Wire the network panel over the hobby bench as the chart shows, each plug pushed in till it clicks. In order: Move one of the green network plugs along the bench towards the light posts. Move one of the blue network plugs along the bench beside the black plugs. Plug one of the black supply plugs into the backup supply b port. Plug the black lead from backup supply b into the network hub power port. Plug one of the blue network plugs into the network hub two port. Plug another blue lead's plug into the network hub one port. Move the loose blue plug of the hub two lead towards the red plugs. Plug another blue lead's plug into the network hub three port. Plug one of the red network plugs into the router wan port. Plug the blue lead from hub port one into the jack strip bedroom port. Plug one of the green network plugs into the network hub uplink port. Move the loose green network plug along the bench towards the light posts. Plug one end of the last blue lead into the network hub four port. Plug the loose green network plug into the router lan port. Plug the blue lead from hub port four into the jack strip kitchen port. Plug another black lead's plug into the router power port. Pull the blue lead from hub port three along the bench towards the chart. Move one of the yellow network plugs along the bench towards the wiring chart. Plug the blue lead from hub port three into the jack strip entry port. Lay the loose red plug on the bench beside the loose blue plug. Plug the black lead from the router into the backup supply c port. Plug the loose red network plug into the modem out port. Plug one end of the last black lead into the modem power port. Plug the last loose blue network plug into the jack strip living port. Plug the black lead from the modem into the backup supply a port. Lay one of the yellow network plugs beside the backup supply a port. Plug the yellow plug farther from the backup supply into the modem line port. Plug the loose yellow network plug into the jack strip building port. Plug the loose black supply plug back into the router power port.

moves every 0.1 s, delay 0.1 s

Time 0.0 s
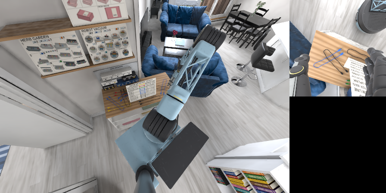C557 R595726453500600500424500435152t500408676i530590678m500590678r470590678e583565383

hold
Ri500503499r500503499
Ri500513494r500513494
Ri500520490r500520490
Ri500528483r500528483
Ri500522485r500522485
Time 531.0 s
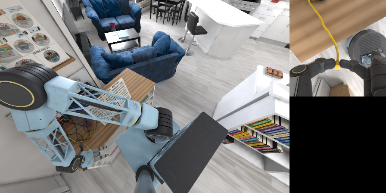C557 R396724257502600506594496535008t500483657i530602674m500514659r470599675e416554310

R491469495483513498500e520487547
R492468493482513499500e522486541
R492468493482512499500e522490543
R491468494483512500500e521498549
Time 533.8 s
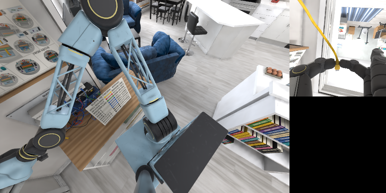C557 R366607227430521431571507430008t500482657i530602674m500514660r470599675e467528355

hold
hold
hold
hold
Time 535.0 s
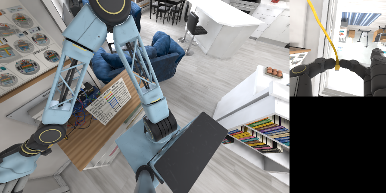C557 R369609235431531435570508429008t500482657i530602674m500514660r470599675e480522355

R511508540511505488500
R511509540511506488500
R511509540511507487500
R510510542510508487500
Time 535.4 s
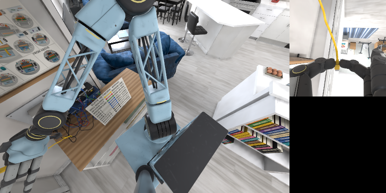C557 R374613252434552446566507426008t500483657i530602674m500514660r470599675e498513348

R508510541510509487500
R507511540509511487500
R506512540508512487500
R506513540507513487500
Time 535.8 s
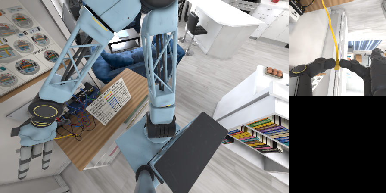C557 R377617268438568461558506419008t500483657i530602674m500514660r470599675e507508339

R504513540506515487500e506485454
R503515537505516487500e499487452
R502515531504515488500
R500514528502513490500
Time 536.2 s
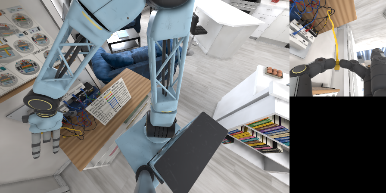C557 R379624287447583481539503408008t500483657i530602674m500514660r470599675e508501320

R500513525502512492500e488497484
R500513520501512494500e488499491
R499513515500511495500e487500495
R498513513500510496500e487502498
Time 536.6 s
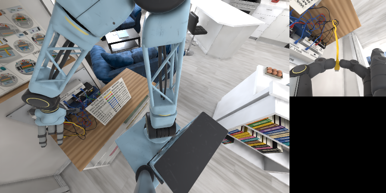C557 R380631297454588490522501402008t500483657i530602674m500514660r470599675e503501316

R498513514500510496500e486503501
R498516512500510496500e483504504
R496518510500511496500e480505507
R495519509499511497500e479506508
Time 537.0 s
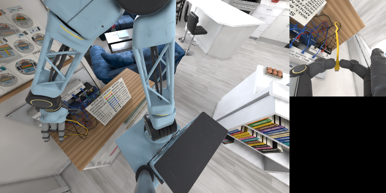C557 R378637302459591496507499400008t500483657i530602674m500514660r470599675e496503318

R494521508498512498500e477507509
R493526507498514498500e472509510
R491529505498514498500e470510508
R491526502498511499500t500516490i500506496m500476485r500499500e474508500
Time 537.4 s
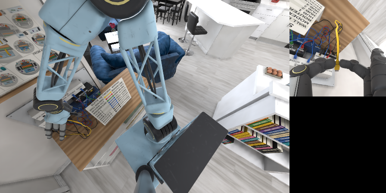C557 R375648306462592501487496401008t500483657i530602674m500514660r470599675e484507323

R494519500499508500500e480505495
R498511499500506501500e487503495
R499506500500504501500r500497501e493501496
Re497501497
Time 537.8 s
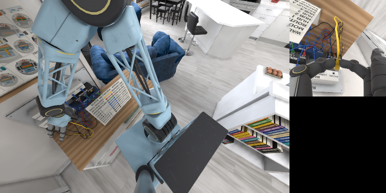C557 R373655306462592504476494403008t500483657i530603674m500514660r470598675e478509322

R500501500
hold
hold
hold
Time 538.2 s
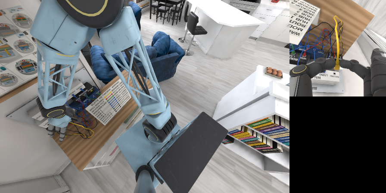C557 R373656306462592504475494403008t500483657i530603674m500514660r470596676e477509321

R502501498500502499500
R505504495500506498500
R508509491500511498500
R511513487500515498500
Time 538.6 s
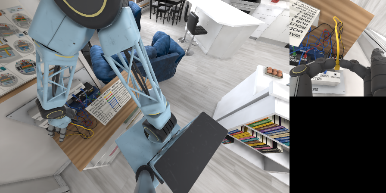C557 R374657305464593506469494405008t500483657i530603674m500514660r470596676e476509317

R512514485500517497500e487502481
R513515485500519497500e486503484
R514516486500520497500e485504483
R517518483500522497500
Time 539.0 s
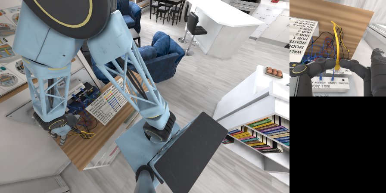C557 R380664299470594515445495417008t500483657i530603674m500514660r470595676e470509309

R519521479499525497500
R520523478499528497500
R522523477499531497500
R523524475500533498500
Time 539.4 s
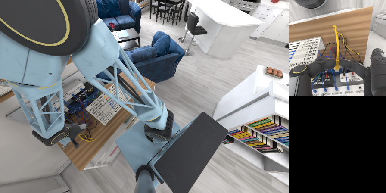C557 R388673290481596523417497444008t500483657i530603674m500514660r470595676e460513300

R524524474500533498500
R524525475500533498500
R525524476500533499500
R525523475500533500500
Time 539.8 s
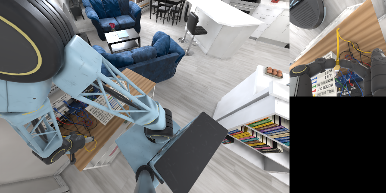C557 R397683281495596528401499485008t500483657i530603674m500514660r470595676e452517293

R525522474500533499500
R525523474500533499500
R525523475501533499500e480516485
R526522474501532499500
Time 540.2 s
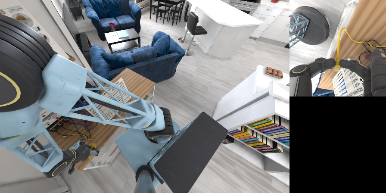C557 R410694268512596527409499541008t500483657i530603674m500514660r470595676e441526282

R527522474501532499500
R528521474501532499500
R528521474501533498500
R528521474501532498500
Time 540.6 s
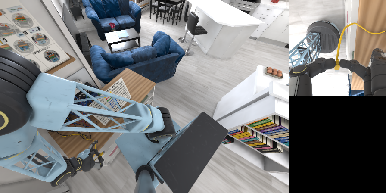C557 R422704256525595521439499579008t500483657i530603674m500514660r470595676e435532274

R528520473501532497500
R529519473502532497500
R530519473502531497500
R530519473501530497500e485517497
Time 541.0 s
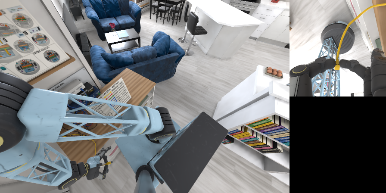C557 R435713244536593509483497599008t500483657i530603674m500514660r470595676e429539268

R529517474500527496500e484518501
R526514477500524496500e485516502
R522511480500519497500e488514503
R517508485500514498500
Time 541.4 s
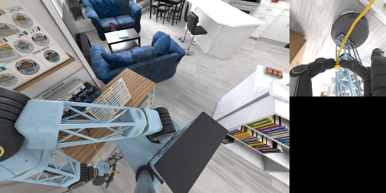C557 R447720233542591495522495597008t500483657i530603674m500514660r470595676e424546267

R511505491500510498500
R507503495499505499500
R503501498499502500500
hold
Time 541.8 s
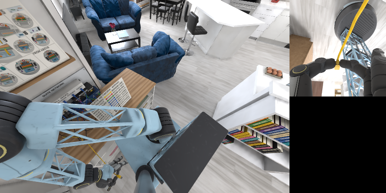C557 R451722229542590490534494594008t500483657i530603674m500514660r470595676e422548268

hold
hold
R502500499
R504499498
R505499497
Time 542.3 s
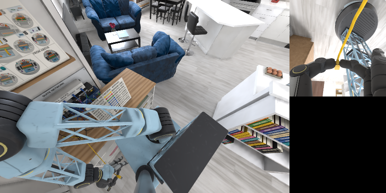C557 R451722229542590490535494594008t500483657i530603674m500514660r470595676e422548268

R505499496
R505499496
R506499496
R506498496
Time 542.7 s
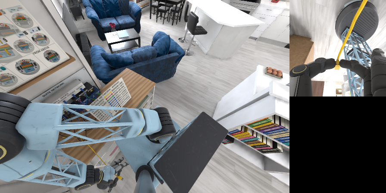C557 R453722227542590490535494594008t500483657i530603674m500514660r470595676e422548266

R506498496
R505499495
R505499495
R506499495
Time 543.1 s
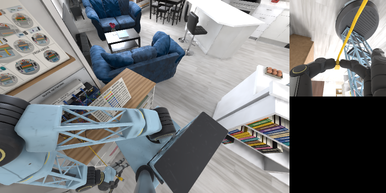C557 R455721226542590490535494594008t500483657i530603674m500514660r470595676e423548265

R506499496
R506499496
R500500501500500500500
R498500502
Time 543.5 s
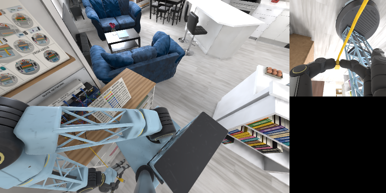C557 R456721224542590490535494594008t500483657i530603674m500514660r470595676e423548264

hold
hold
R501500500500499500500
hold
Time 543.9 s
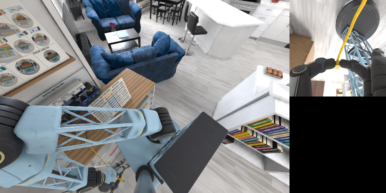C557 R456721225543590490535494593008t500483657i530603674m500514660r470595676e423548265

R500499500
hold
hold
R501500499
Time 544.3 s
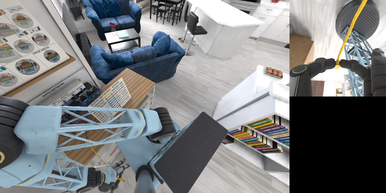C557 R456721225543590490535494594008t500483657i530603674m500514660r470595676e423548264

R503500497
R505500496
R506501496
R506501496
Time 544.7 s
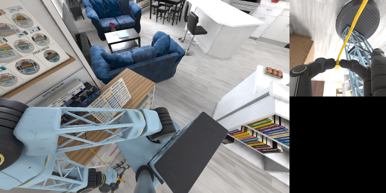C557 R457722224543590490535494593008t500483657i530603674m500514660r470595676e423548263

R506500496
R507500496
R507500496
R506501496
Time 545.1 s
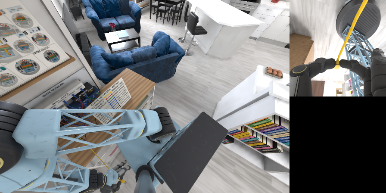C557 R459722222543590490535494593008t500483657i530603674m500514660r470595676e423549262

R506501496
R506500496
R506500496
R506501496
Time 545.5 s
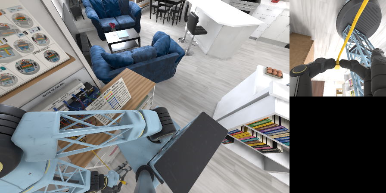C557 R461722221543590490535494593008t500483657i530603674m500514660r470595676e424549260

R507501496
R507500496
R507500496
R507501496
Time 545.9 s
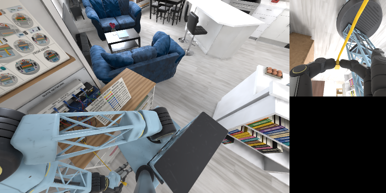C557 R463722219543590490535494593008t500483657i530603674m500514660r470595676e424549258

R506501496
R500500500500500500500
R498499502
hold
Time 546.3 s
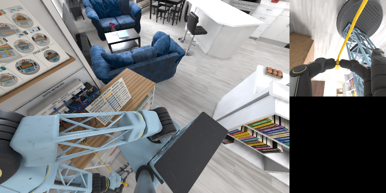C557 R463723219543590489536494593008t500483657i530603674m500514660r470595676e424550258

hold
hold
hold
hold
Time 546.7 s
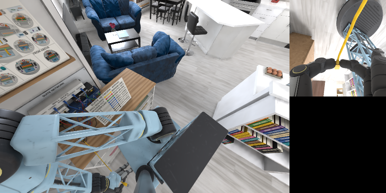C557 R463723219543590489536494593008t500483657i530603674m500514660r470595676e424550258

hold
hold
hold
hold
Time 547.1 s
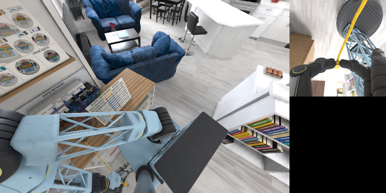C557 R463723219543590489536494593008t500483657i530603674m500514660r470595676e424550258

hold
hold
hold
hold
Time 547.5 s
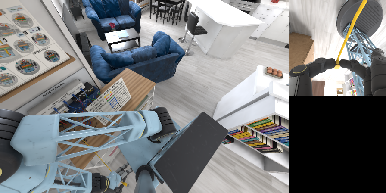C557 R463723219543590489536494593008t500483657i530603674m500514660r470595676e424550258

hold
hold
hold
hold
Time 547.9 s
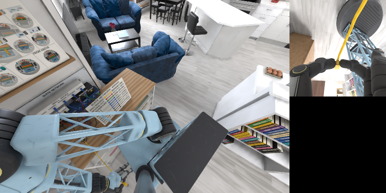C557 R463723219543590489536494593008t500483657i530603674m500514660r470595676e424550258

hold
hold
hold
hold
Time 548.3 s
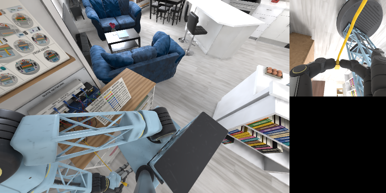C557 R463723219543590489536494593008t500483657i530603674m500514660r470595676e424550258

hold
hold
hold
hold
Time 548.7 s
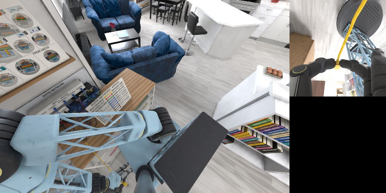C557 R463723219543590489536494593008t500483657i530603674m500514660r470595676e424550258

hold
hold
hold
hold
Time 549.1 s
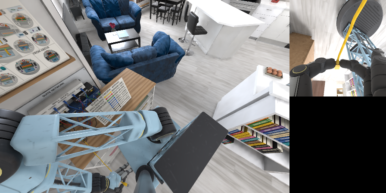C557 R463723219543590489536494593008t500483657i530603674m500514660r470595676e424550258

R502499499499499500500
R503499497
R504500496500499500500
R505500495
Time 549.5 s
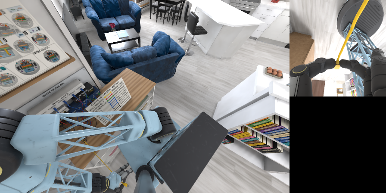C557 R464723218543590489535494593008t500483657i530603674m500514660r470595676e424550258

R505499495
R505499496
R505499495
R505499494
